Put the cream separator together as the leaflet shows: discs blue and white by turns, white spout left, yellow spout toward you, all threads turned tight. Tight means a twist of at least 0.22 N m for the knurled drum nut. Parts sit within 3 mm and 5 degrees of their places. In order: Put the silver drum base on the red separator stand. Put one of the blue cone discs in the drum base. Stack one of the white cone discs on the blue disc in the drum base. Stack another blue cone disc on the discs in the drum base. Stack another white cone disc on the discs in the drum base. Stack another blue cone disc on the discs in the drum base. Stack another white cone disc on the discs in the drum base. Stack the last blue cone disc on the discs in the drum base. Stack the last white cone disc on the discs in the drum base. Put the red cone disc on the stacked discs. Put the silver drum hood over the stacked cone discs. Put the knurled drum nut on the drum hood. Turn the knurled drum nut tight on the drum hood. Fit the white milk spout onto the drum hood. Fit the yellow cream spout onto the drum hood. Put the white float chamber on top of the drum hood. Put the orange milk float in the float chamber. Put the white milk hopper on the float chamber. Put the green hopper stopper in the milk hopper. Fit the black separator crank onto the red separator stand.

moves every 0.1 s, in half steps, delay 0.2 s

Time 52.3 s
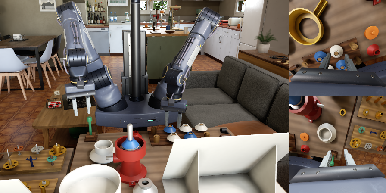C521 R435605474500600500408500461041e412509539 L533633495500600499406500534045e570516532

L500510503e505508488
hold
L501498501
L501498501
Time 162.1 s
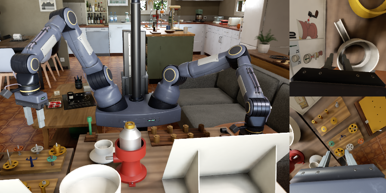C521 R397605448500600500408500539047e411515519 L604647453500600500487500599028e607556524

hold
hold
hold
hold
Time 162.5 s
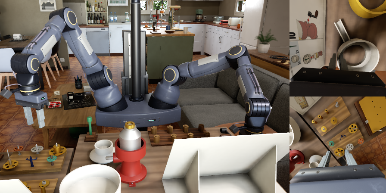C521 R397605448500600500408500539047e411515519 L604647453500600500487500599002e607556524

hold
L500478503
L500456503500496500500
L496440502500484500500e492472512
L493430502500472500500e489468512
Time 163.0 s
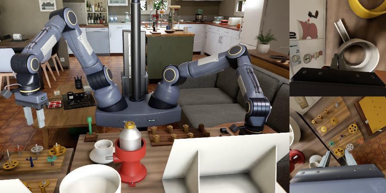C521 R398605448500600500408500539047e411515519 L604644453500600500486500599002e607553526

L489428500500466500500e483464509
L483430501500462500500e480464506
L476436502500462500500
L470440503500464500500
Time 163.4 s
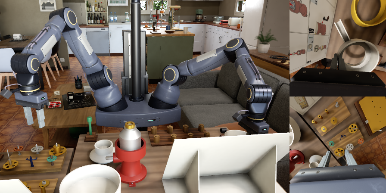C521 R397605448500600500408500539047e411515519 L602630453500600500465500594002e603545528

L465444503500464500500
L461450504501462501500
L453454503501462501500
L446458502500464500500
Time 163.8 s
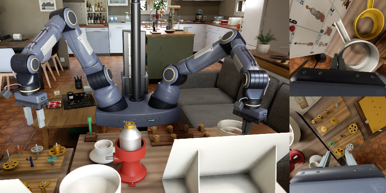C521 R397605448500600500408500539047e411515519 L595617453500600499440501580002e598537530

L441462502500464500500
L436466504500464500500
L429470503500464500500
L427472503501464501500e478486488
